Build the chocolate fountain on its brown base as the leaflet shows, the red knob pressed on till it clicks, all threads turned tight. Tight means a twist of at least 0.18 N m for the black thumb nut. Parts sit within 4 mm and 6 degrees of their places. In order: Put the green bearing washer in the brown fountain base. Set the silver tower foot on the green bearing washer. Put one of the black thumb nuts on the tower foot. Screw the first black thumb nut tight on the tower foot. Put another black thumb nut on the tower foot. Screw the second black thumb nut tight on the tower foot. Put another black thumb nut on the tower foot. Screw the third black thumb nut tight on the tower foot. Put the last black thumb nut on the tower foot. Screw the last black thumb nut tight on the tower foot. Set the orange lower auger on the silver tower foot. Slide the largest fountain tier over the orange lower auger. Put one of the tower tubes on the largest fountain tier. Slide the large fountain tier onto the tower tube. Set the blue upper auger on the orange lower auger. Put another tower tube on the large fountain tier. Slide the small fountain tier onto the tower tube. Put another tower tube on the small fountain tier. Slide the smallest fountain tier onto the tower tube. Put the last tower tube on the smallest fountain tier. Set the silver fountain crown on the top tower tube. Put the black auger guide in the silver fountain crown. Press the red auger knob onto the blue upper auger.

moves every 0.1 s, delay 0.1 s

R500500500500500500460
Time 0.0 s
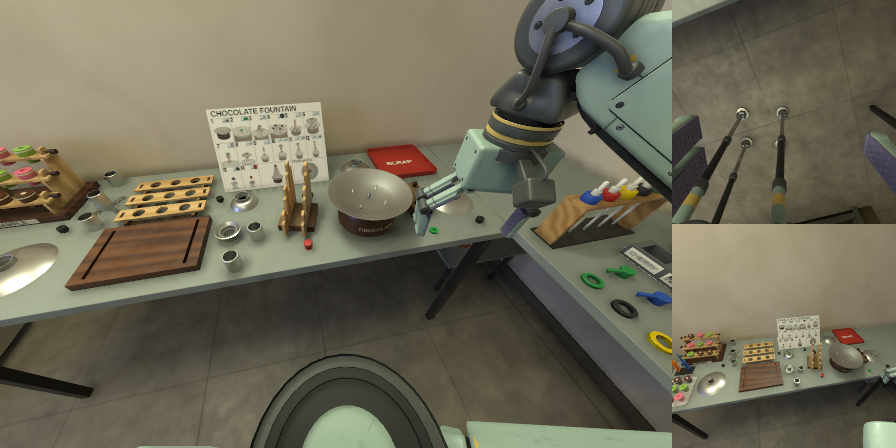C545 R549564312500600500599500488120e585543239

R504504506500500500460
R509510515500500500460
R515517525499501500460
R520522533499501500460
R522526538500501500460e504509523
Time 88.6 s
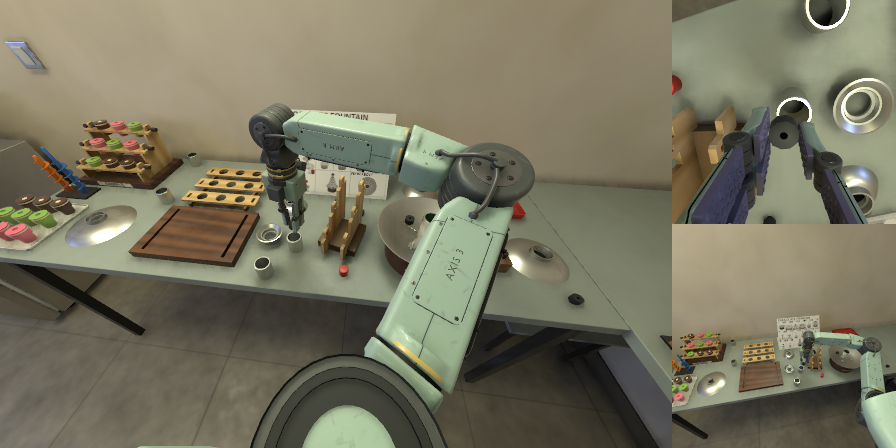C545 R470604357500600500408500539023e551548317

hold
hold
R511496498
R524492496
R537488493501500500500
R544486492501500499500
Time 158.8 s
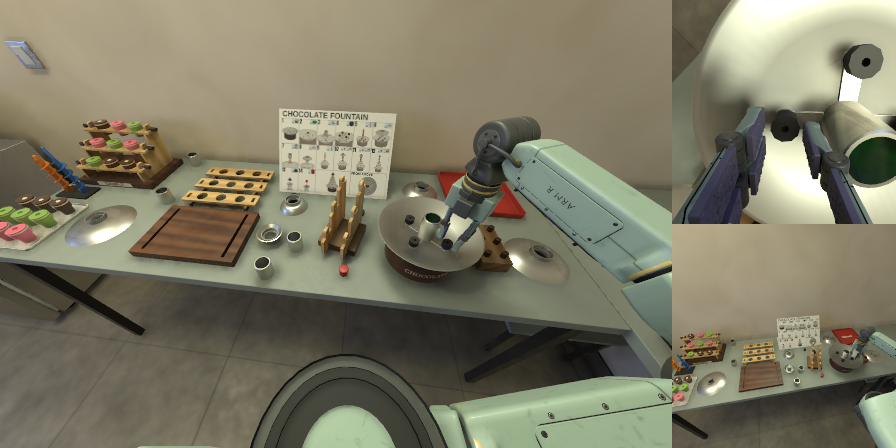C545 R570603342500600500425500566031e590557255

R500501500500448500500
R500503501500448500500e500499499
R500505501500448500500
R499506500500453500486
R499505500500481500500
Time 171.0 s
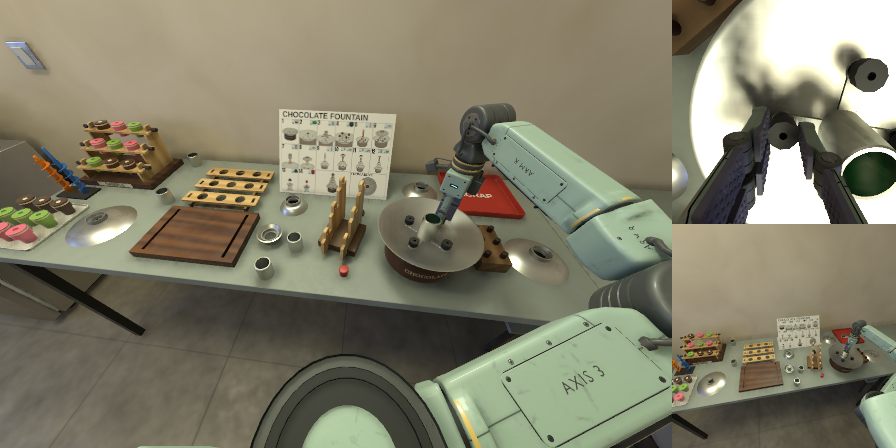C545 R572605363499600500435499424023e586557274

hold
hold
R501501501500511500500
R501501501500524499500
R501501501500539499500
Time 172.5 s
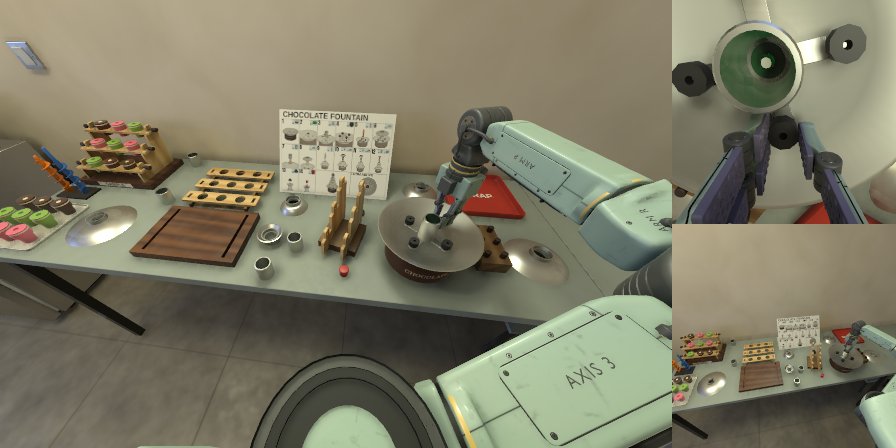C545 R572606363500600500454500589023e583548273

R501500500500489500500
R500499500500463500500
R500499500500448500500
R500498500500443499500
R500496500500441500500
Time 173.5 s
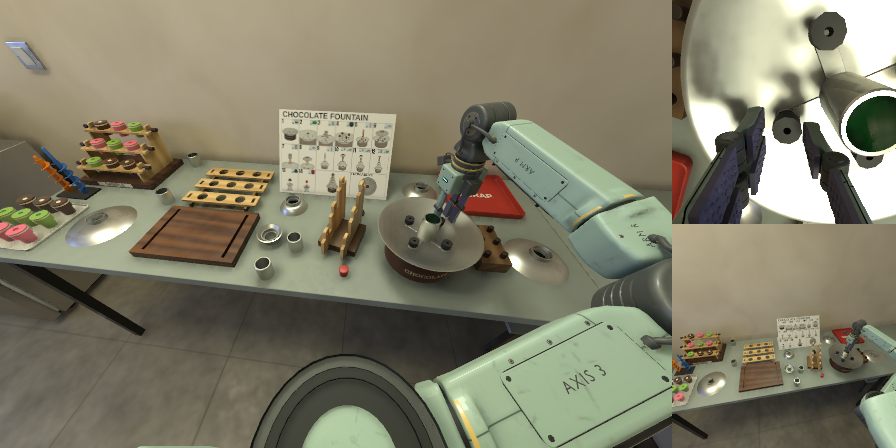C545 R572604363500600501408500462031e586556274

R500500500500442500500
R500501499500442500500
R499501499500441500500e500499500
R499502500500441500500
R500503500500442499500
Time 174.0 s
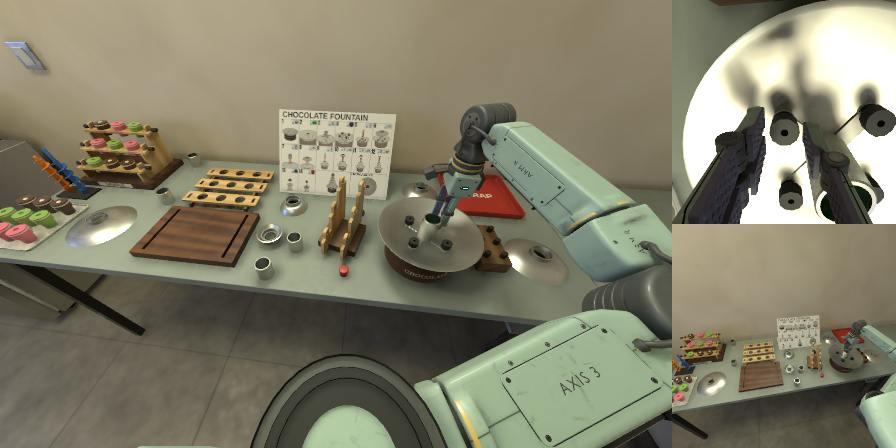C545 R572604363499600500493500400031e586559275

R500504500500442500500
R500504500500442500500e500502502
R500502500500441500500e499493498
R500500500500447500486
R500499500500478500500
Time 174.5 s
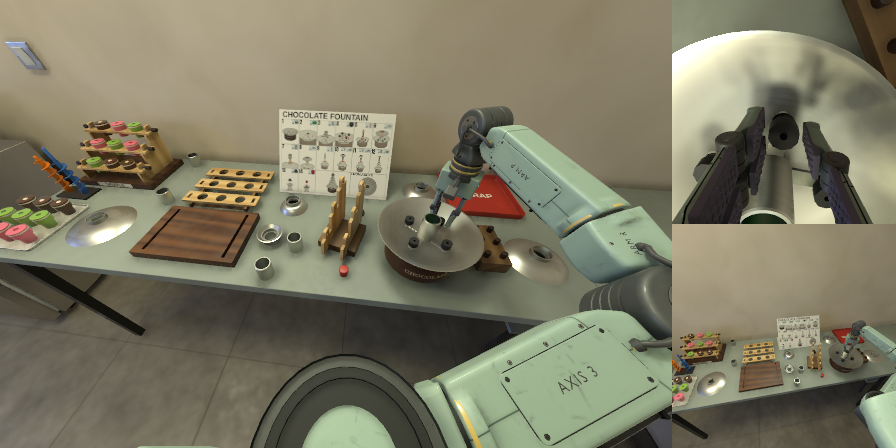C545 R572606363499600500580500440031e586560275

R500500500500511500500
R500500500500537500500
R500500500500552500500
R500500500500559500500
R500500500500559500492
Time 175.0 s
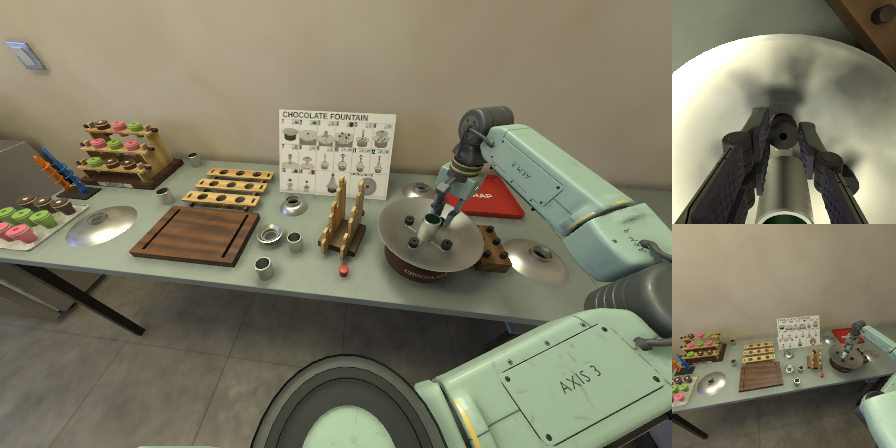C545 R572606363499600500554500416024e586558275

R500500500500559500500
R500500501500559500500
R500500501500559500500e496485499
R500500501500559500500
R500500501500558500500
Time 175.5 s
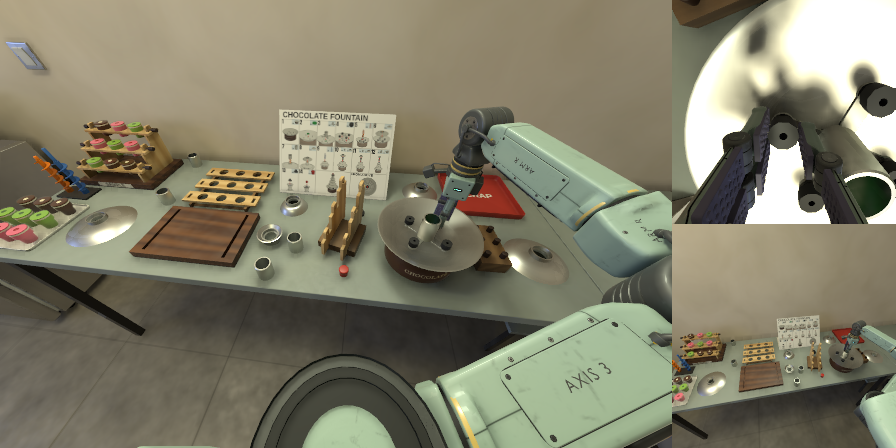C545 R572606363499600500448500415023e585552273

R500500501500559500500
R501500501500560500500e498496501
R501500501500559500500e500501501
R501500501500559500500
R501500501500559500500e500502502
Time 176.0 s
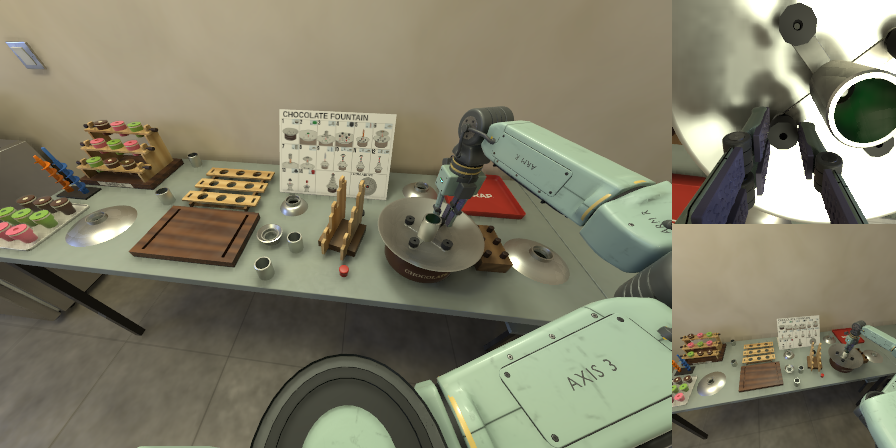C545 R572606363500600500400500509023e584548273

R501500501500558499500
R501500501500559500500e499498501
R502500501500559500500e501503501
R502500500500555499500
R502500500500535499500
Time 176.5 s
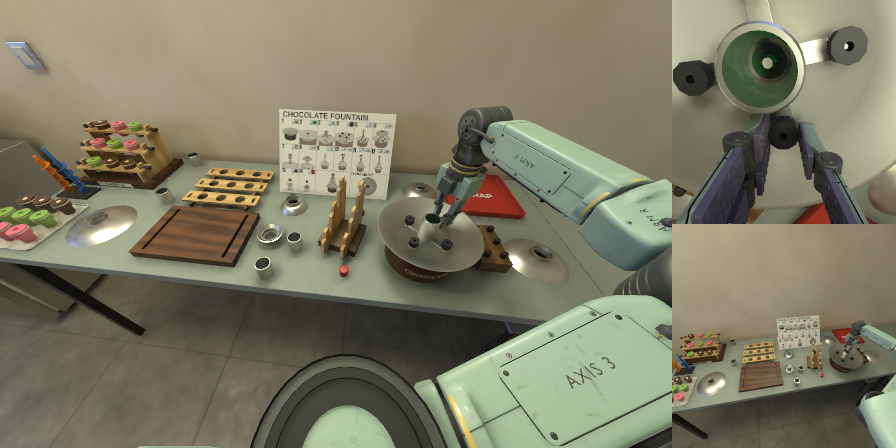C545 R572605363500600500461500592023e583548273

hold
R502500500500502500500
hold
R501500500500498499510
R501500500500488499508
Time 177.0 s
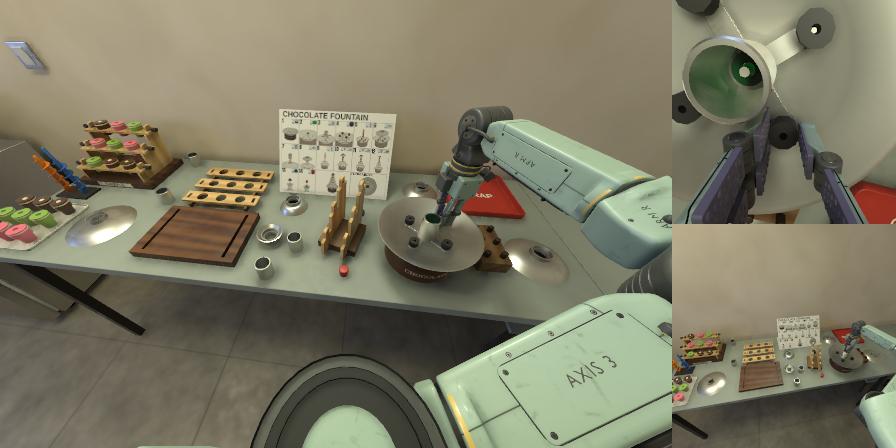C545 R572605363500600500482500598023e583546273

R501500500500476500500
R501500500500461500500
R500499500500448500500
R500498500500441500500
R500496500500441500500
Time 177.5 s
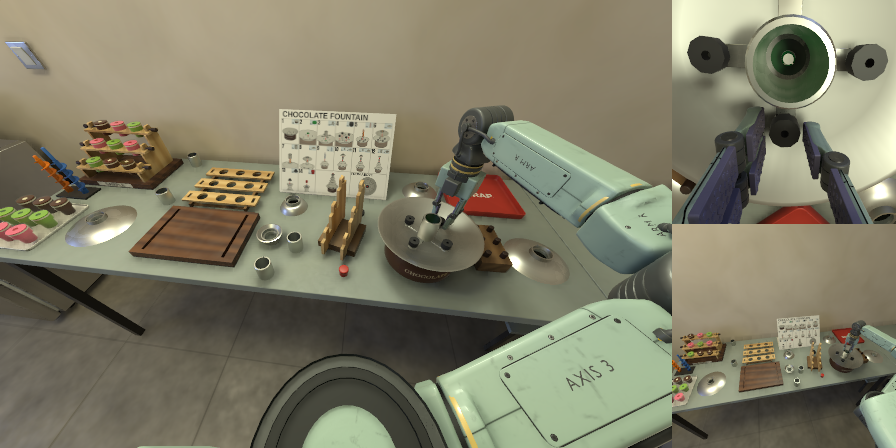C545 R572605363500600500425500566031e584550273

R500496500500441500500
R500497501500441500500
R500499501500440500500
R501499500500442499500
R500500500500441500500
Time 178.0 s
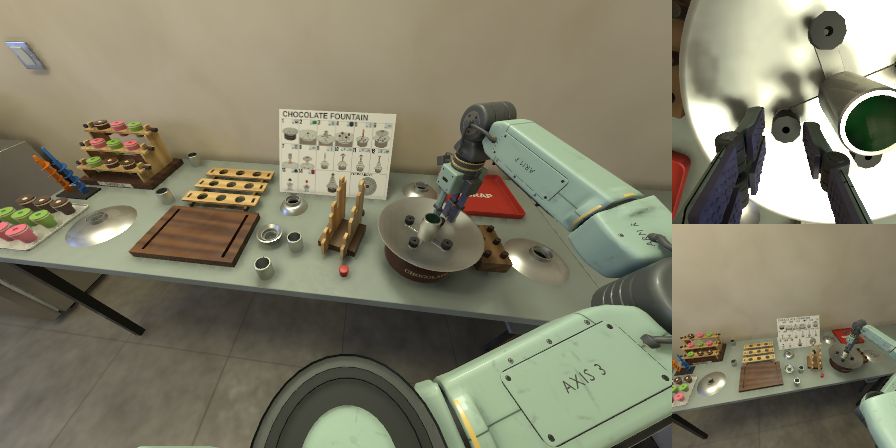C545 R572604363500600501407500462031e585555274

R500500500500441500500
R500501499500442500500
R499501499500441500500e501503499
R499502500500441500500e500498499
R500504500500442500500
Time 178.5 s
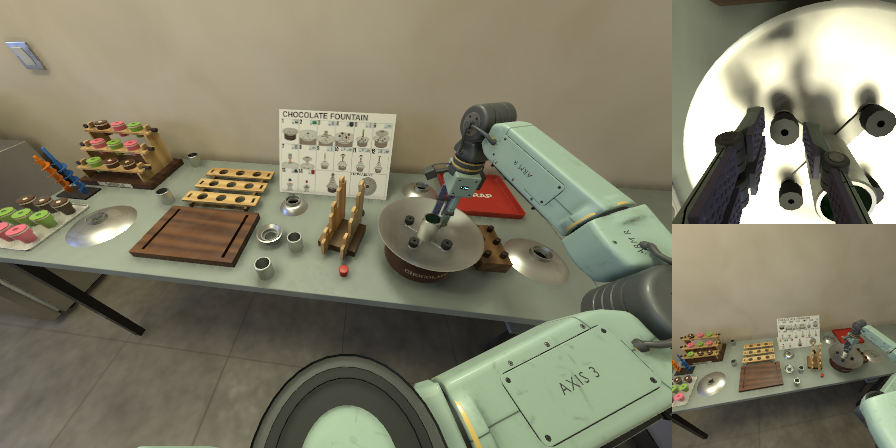C545 R572604363499600500494500400031e586560275

R500504500500442500500
R500504500500441500500
R500502500500442500500e499496500
R500500500500447499485e498489498
R500499500500476500500
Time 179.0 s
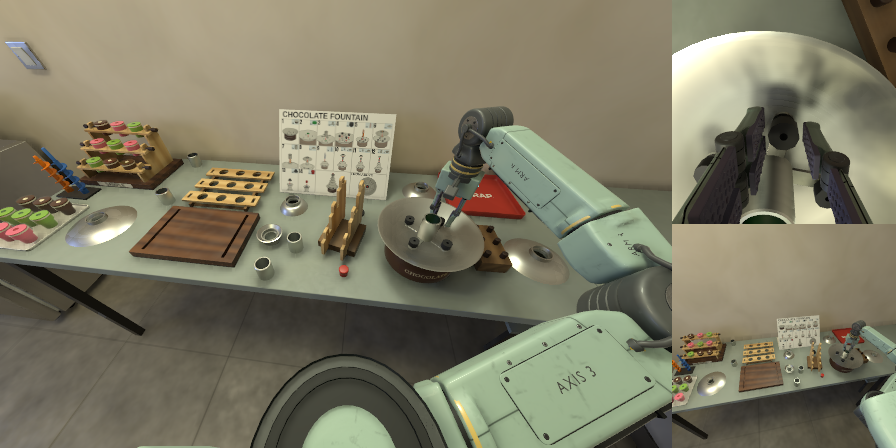C545 R572606363500600500585500448031e586561275

R500500500500511500500
R500500500500538500500
R500500500500552500500
R500500500500557500492
R500500501500559500500
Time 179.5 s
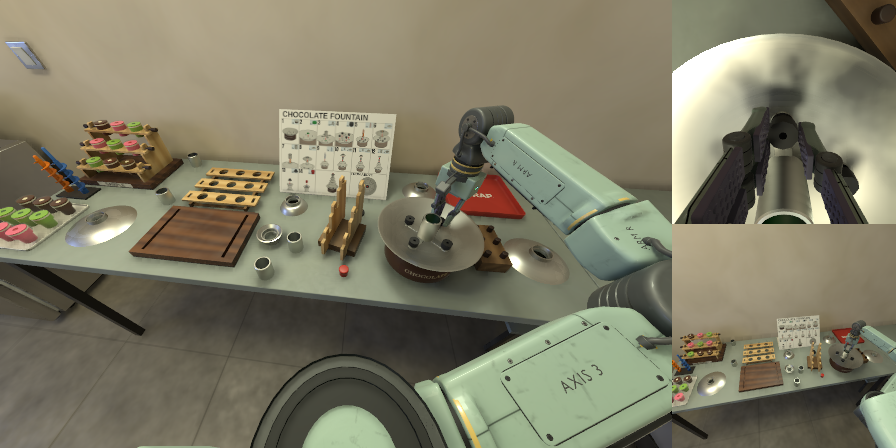C545 R572605363499600500554500416023e586557275

R500500501500559500500
R500500501500559500500
R500500501500558499500
R500500501500560499500
R501500501500560500500
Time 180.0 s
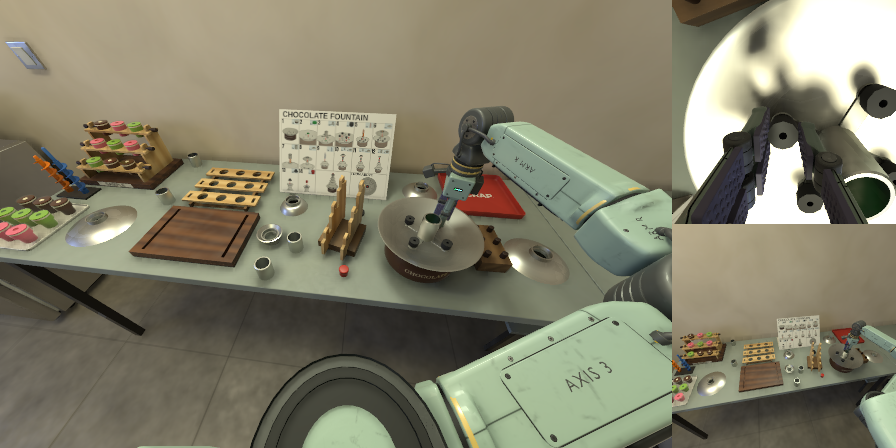C545 R572606363500600500448500415023e585551273

R501500501500558500500
R501500501500560500500e499497500
R501500501500560500500
R501500501500558499500e500500501
R501500501500559499500e501504501
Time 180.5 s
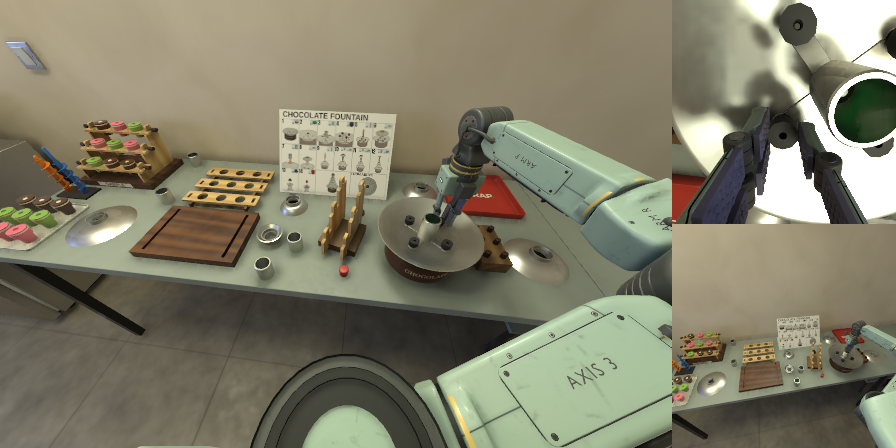C545 R572606363500600500400500508023e583547273

R502500501500559500500
R502500501500559500500e500501501
R502500500500559499500e501502501
R502500500500553499510
R502500500500523500508
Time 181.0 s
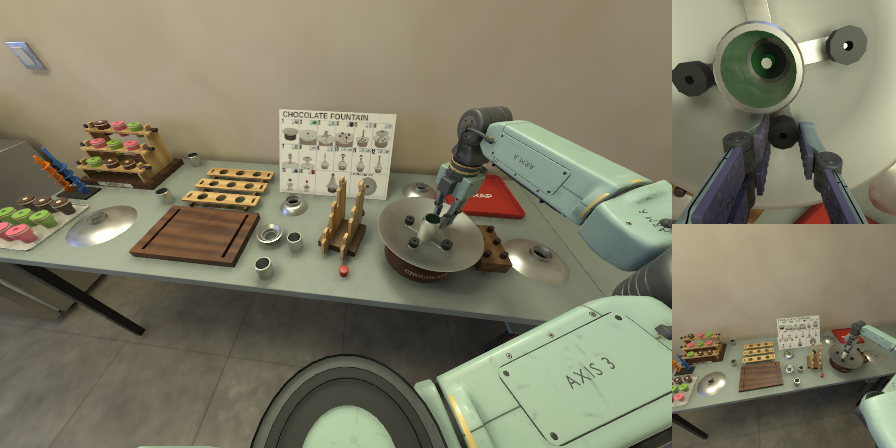C545 R572606363500600500462500593023e583548273

R501500500500489500500
R500500500500463499500
R499500500500447499500
R500498500500441500500
R500496500499442500500
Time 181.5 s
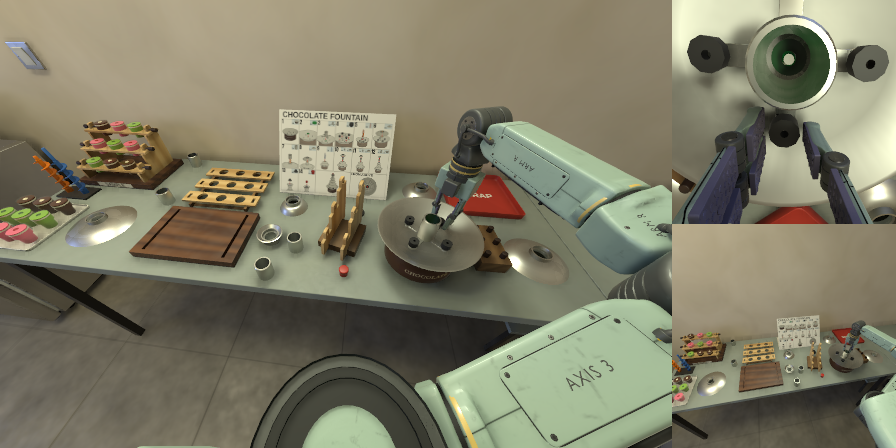C545 R572606363500600500424500565031e584550273

R501496501500442500500
R500496501500441500500
R501498500500441500500
R500499500500441500500
R500501500500442500500
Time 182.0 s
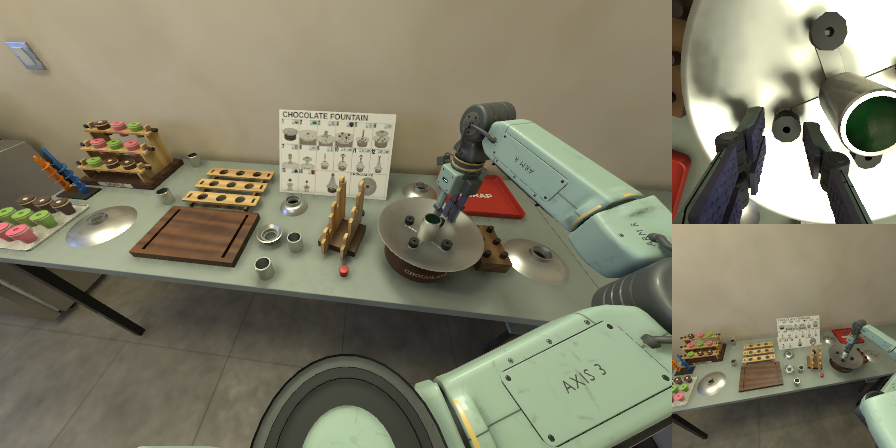C545 R572604363500600501407500462031e585555274

R500500500500441500500
R499500499500441500500
R499501499500441500500
R500503500500442500500e499496500
R500505500500441500500
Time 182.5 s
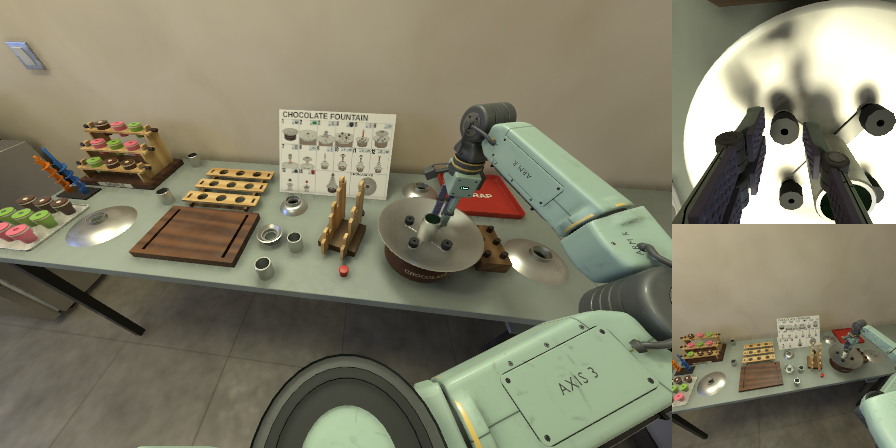C545 R572604363499600500482500402031e586560275

R500504500500441500500
R500503500500442500500
R500502500500443500500
R500501500500447500486
R500500500500476499500e500498499
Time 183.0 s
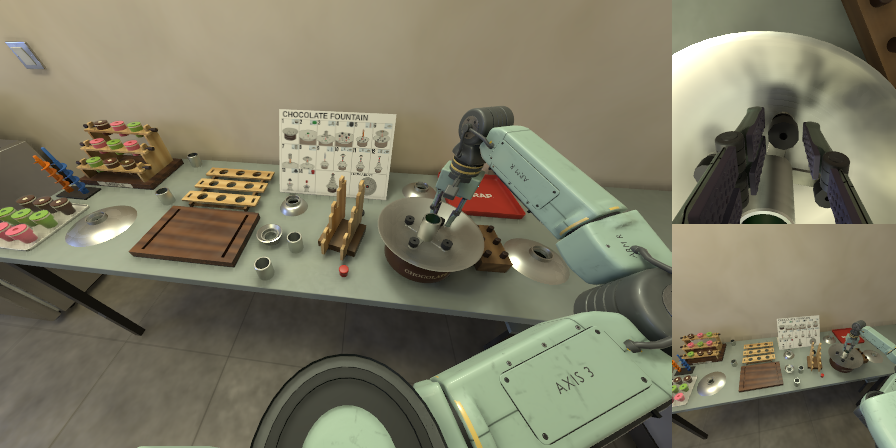C545 R572606363499600500580500440031e587562276

R500500500500511500500e498484496
R500500500500538500500
R500500500500553500500
R500500500500558500500
R500500500500558500492
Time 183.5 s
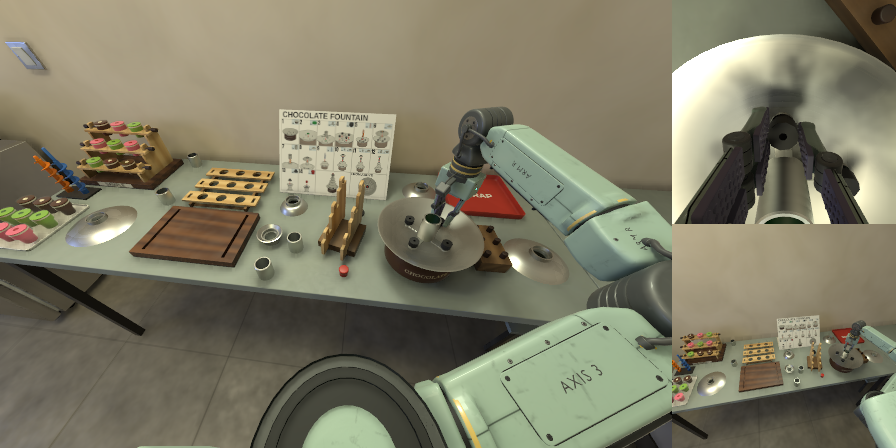C545 R572606363500600500562500422024e586557275

R500500500500559500500
R500500501500559500500
R500500501500560500500e498493499
R500500501500558500500
R500500501500558500500
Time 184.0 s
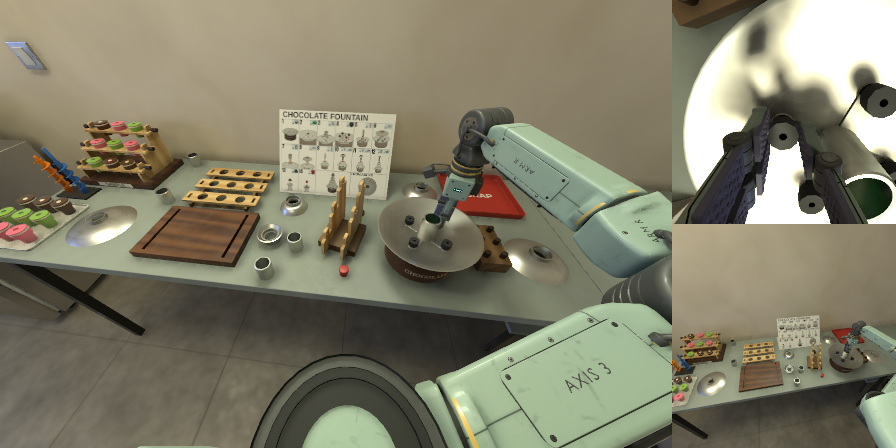C545 R572606363499600500457500410023e585552273

R500500501500558500500
R501500502500558500500
R501500502500560500500e497493501
R501500502500559500500e501503502
R501500501500559499500e501504501
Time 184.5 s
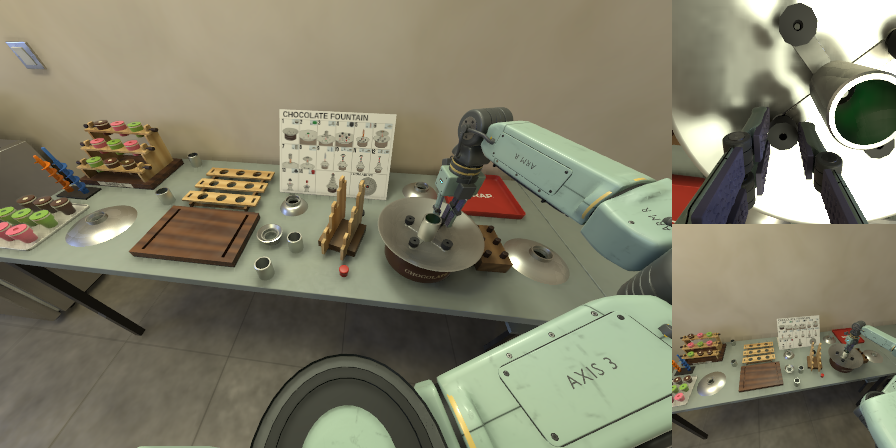C545 R572606363500600500400500508023e583547273

R502500501500560499500
R502500501500560499500e501503501
R502500501500558499500
R502500500500554500500
R502500500500534499500
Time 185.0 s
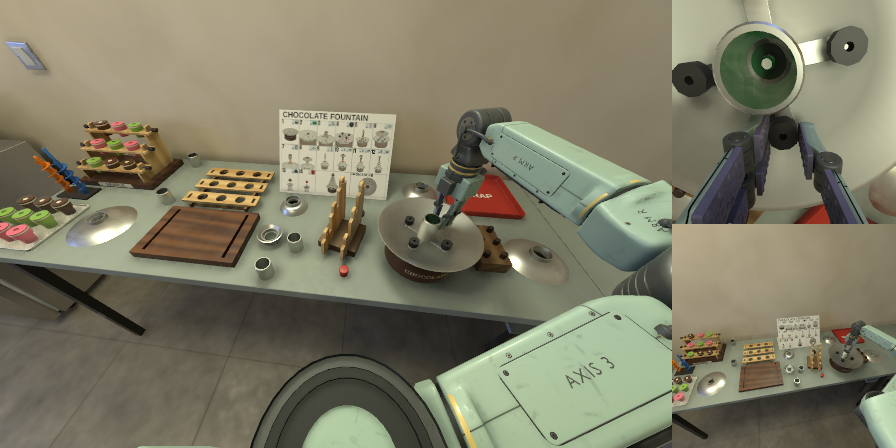C545 R571606363500600500462500593023e583548273

R502500500500512499500
hold
hold
R500500500500500500500
hold
hold
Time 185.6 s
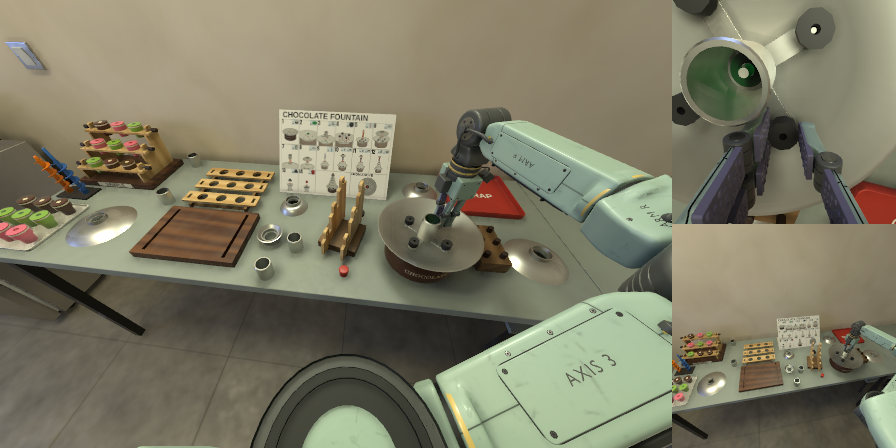C545 R571606363500600500483500598023e583546273

hold
R501499500500488500510
R502499500500475500508
R502499500500460500500
R501499499500448500500
R499498500500442500500
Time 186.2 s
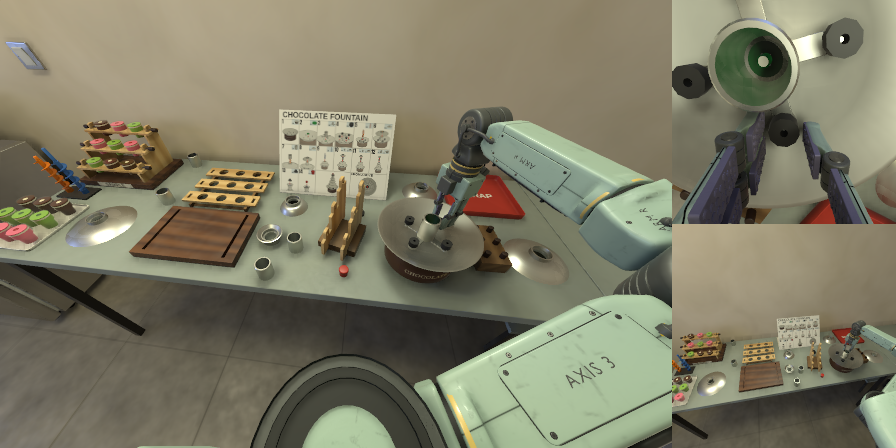C545 R572606363500600500449500586031e583548273

R500496500500442499500
R500495501500441500500
R501496500500440500500
R500498500500441500500
R500499500500441500500
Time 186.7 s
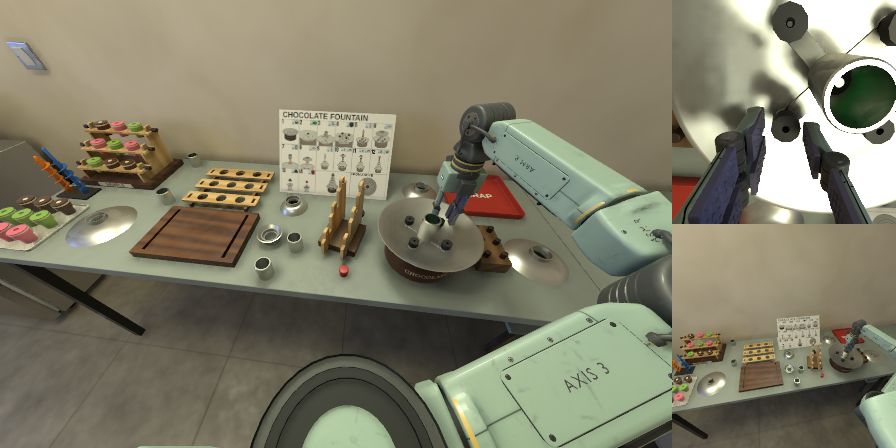C545 R572604363500600501400500495031e585554274

R500500501500442500500
R500501500500442500500
R500501500500440500500
R499501499500441500500
R499502499500442500500e501504500
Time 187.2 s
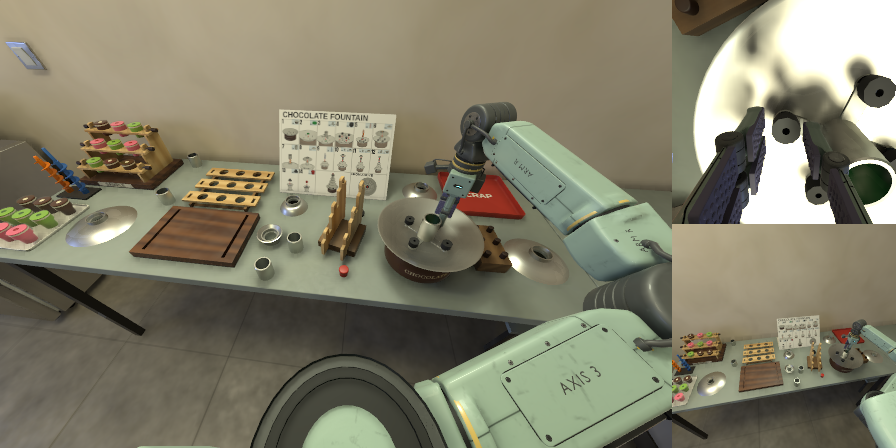C545 R572604363499600500461500408031e586559275

R500505500500442500500e500498499
R500505500500441500500e500500500
R500504500500441500500
R500502500500441500500
R500500500500447500486
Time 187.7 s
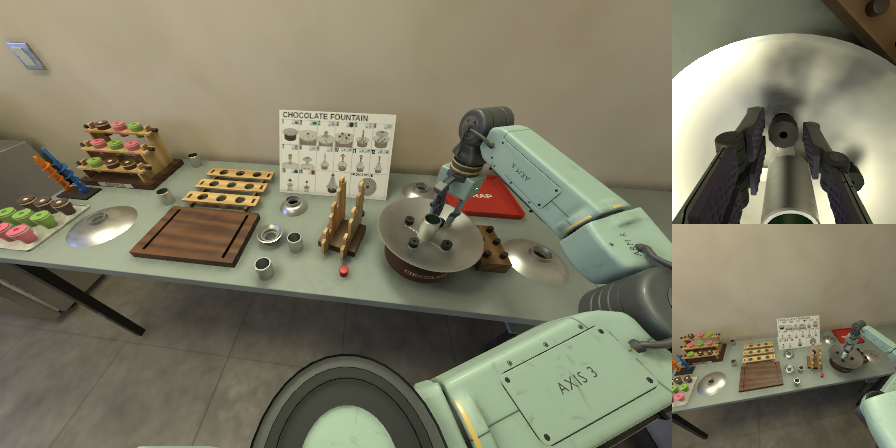C545 R572606363499600500565500424031e587561275

R500500500500477499500
R500500500500511499500
R500500500500537500500
R500500500500552500500
R500500500500559500500
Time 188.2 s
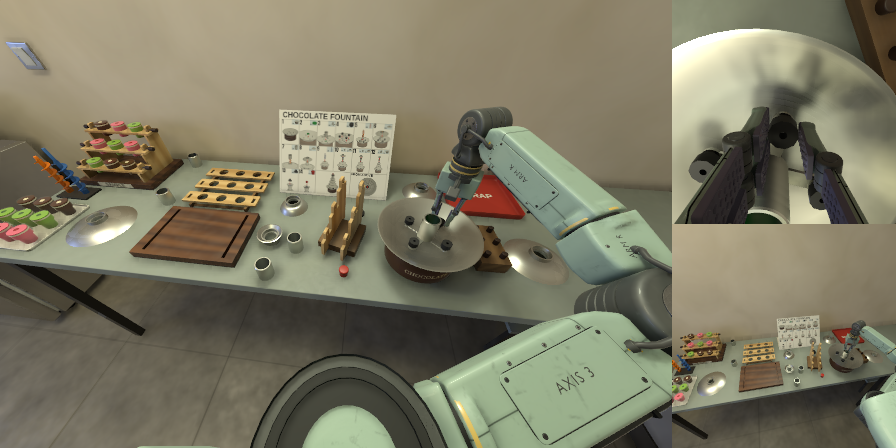C545 R572606363500600500578500438024e587562275

R500500500500559500492
R500500501500558500500
R500500501500558500500
R500500501500558500500
R501500501500559500504
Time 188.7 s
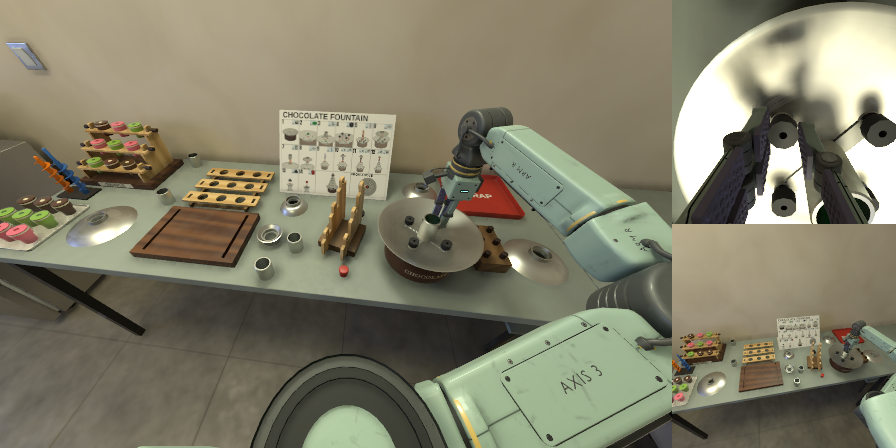C545 R572606363499600500479500402023e586557274

R501500501500560500500
R501500501500559499500
R501500501500558499500
R501500501500559500500
R501500501500558499500
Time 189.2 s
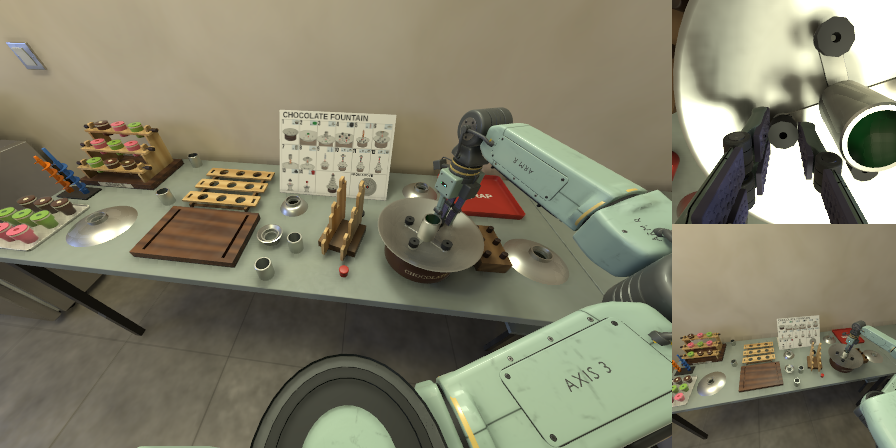C545 R572606363500600500403500476023e585551273

R501500501500560499500e498495500
R502500501500558499500e500500500
R502500500500558499500
R502500500500559499500e499498500
R502500500500553499510e501504500
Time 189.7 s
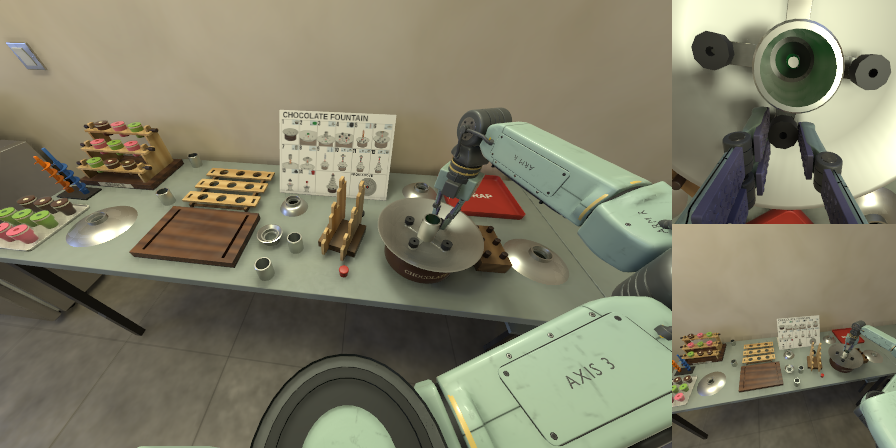C545 R572606363500600500435500576023e583548273

R502500500500523500508
R501500500500490500500
R500500500500463500500
R499499500500447499500
R499497500500442500500
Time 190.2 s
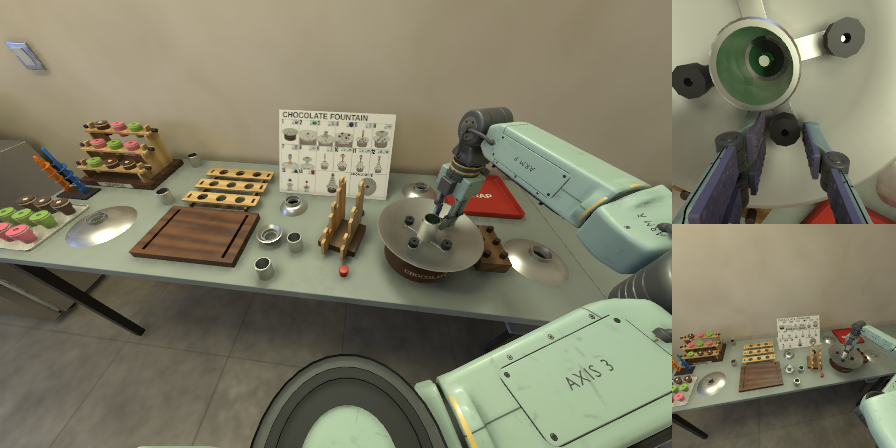C545 R572606363500600500449500586031e584550273

R500495500500440500500
R501495500500441500500
R501496501500442500500
R500498501500441500500
R500500500500441500500
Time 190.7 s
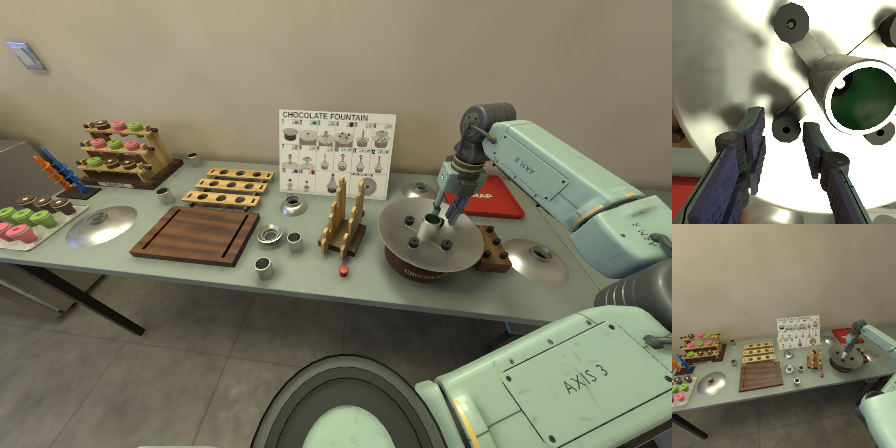C545 R572604363500600501400500494031e585555274

R500500500500441500500
R500500500500442500500
R499500499500440500500
R499501499500441499500e499495500
R499504500500441499500
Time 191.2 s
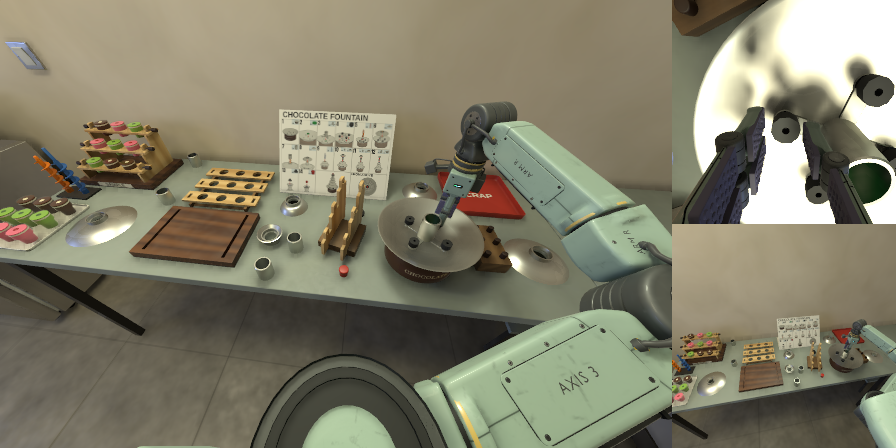C545 R572604363499600500450500413031e586560275

R500505500500441500500
R501505500500441501500
R500504500500441500500
R500502500500440500500e499494499
R500501500500447500486
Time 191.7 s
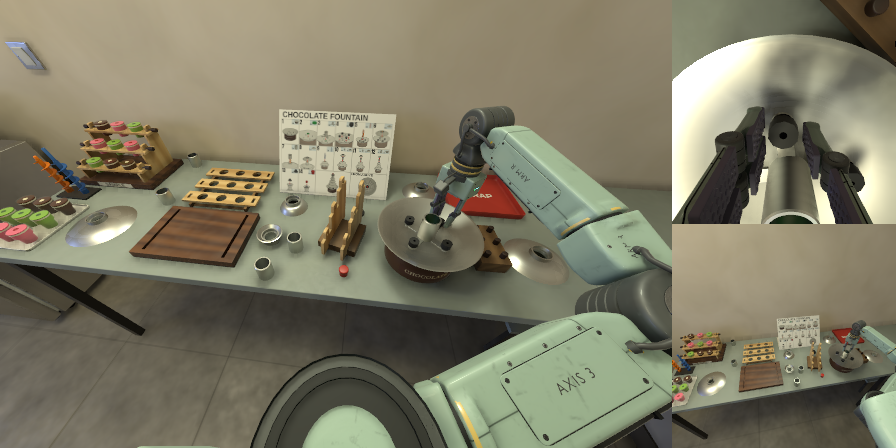C545 R572606363499600500564500424031e587562275

R500499500500478500500
R500500500500512500500
R500500500500537500500
R500500500500552500500
R500500500500558500500
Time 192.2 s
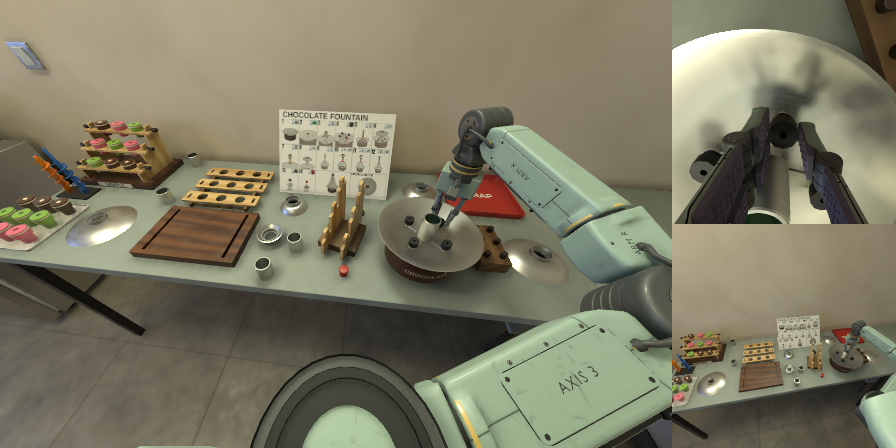C545 R572606363499600500583500445024e586559275

R500500500500558500492
R500500501500559500500e497486498
R500500501500560500500
R500500501500559500500
R501500501500560500504
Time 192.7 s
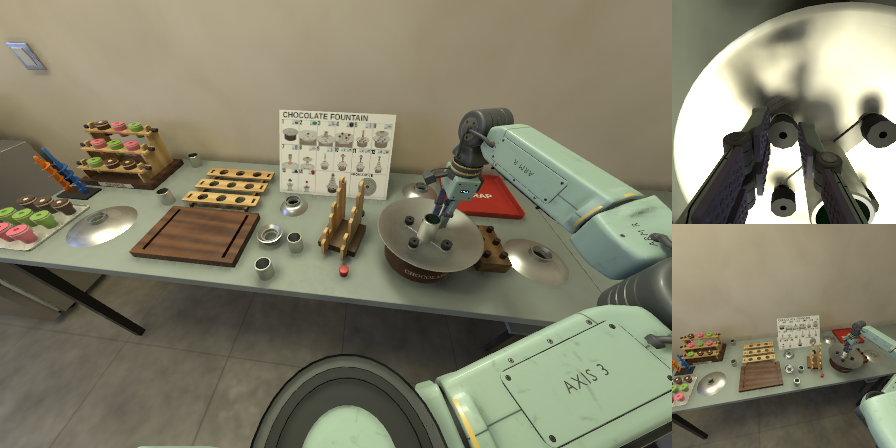C545 R572606363499600500480500402023e585554274

R501500501500560500500
R501500501500558500500
R501500501500559500500e498496501
R501500501499559500500e499500502
R501500501499559500500
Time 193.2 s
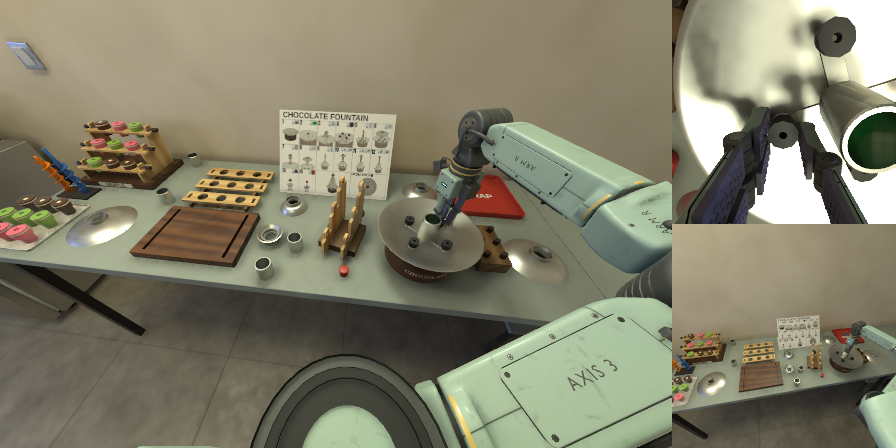C545 R572606363500600501403500475023e584548273

R501500501500559500500e500500501
R502500501500560499500e501502500
R502500500500558499500e500499500
R502500500500560499500e501503500
R502500500500555499500
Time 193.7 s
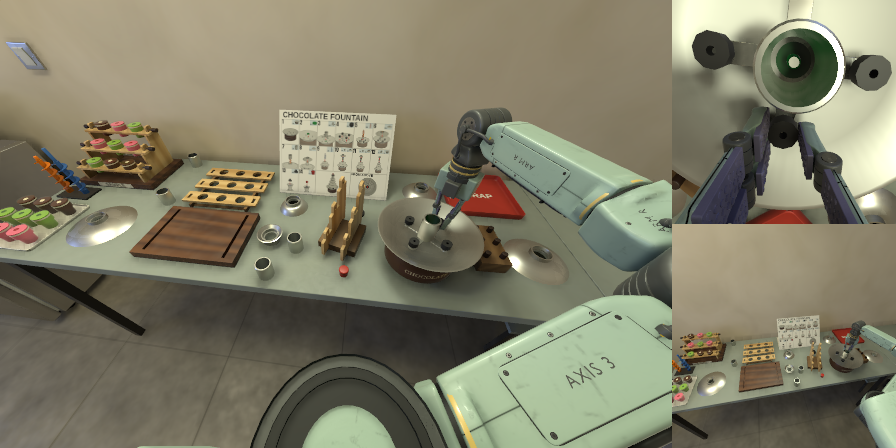C545 R572606363500600500434500575023e583548273

R502499500500534500500
R502499500500512500500
hold
R501499500500500499500
hold
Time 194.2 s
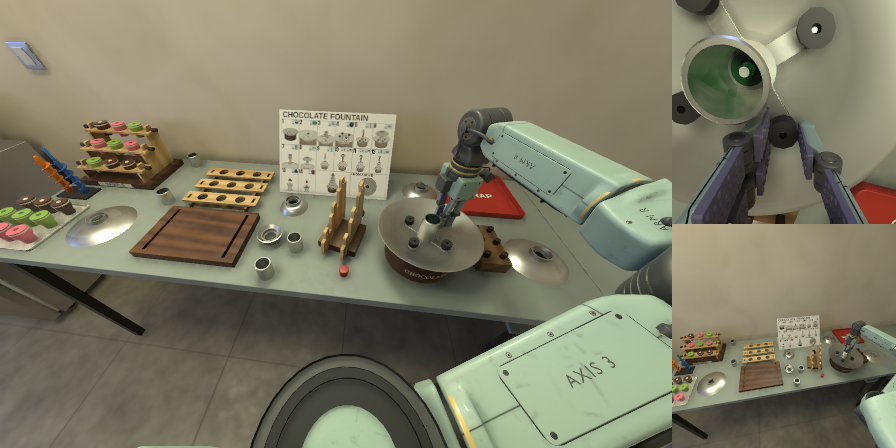C545 R572606363500600500482500598023e583547273

R502499500500498499510
R502499500500488499508
R501500500500476500500
R499501500500460500500
R500500500500448500500
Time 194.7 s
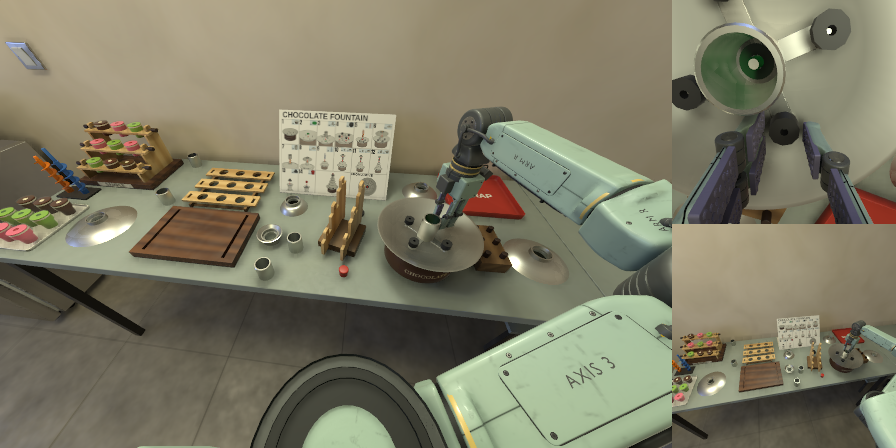C545 R572606363500600500465500594031e583548273

R500497500500443500500
R500495500500442500500
R500495500500442499500
R500496500500440500500
R501498501500440500500
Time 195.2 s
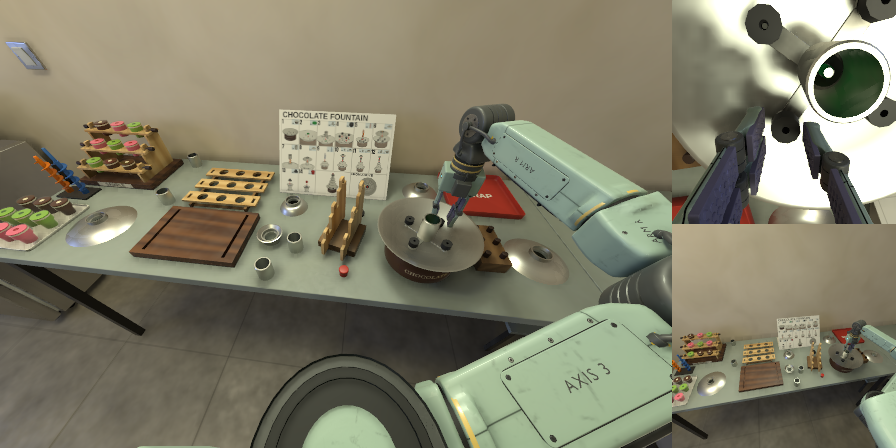C545 R572605363500600501404500528031e585553274

R501499501500442500500
R500500500500441500500
R500500500500440500500
R499501499500441500500
R499501499500441500500e500501501
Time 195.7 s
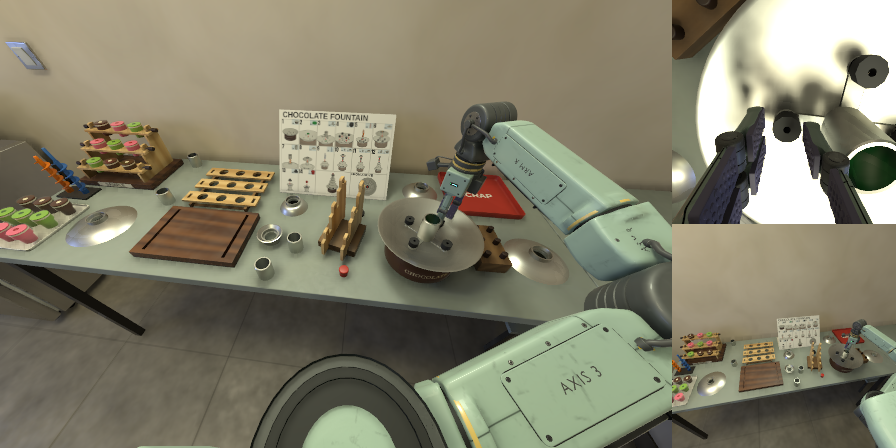C545 R572604363499600501441500419031e586559275

R499503499500442499500e500498499
R500504500500442499500
R500505500500441500500
R500504500500442500500
R500502500500441500500
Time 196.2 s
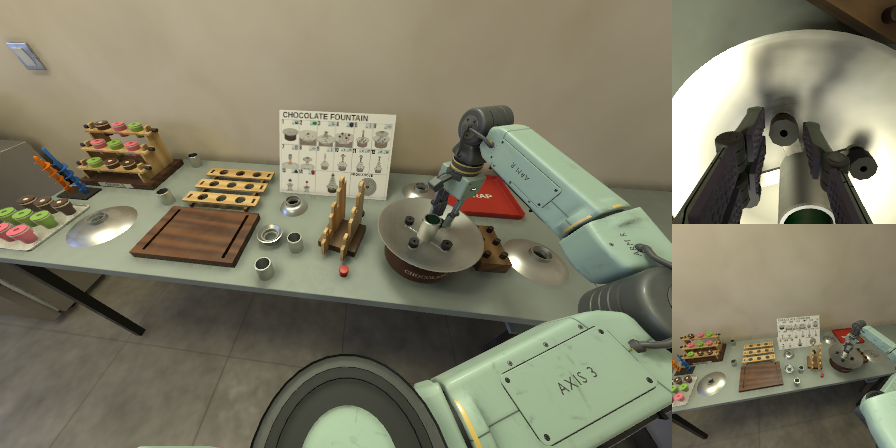C545 R572606363500600500546500411031e587561275

R500501500500447500486
R500501500500477500500e498488499
R500500500500511500500
R501499500500537500500
R500499500500552500500e498488498
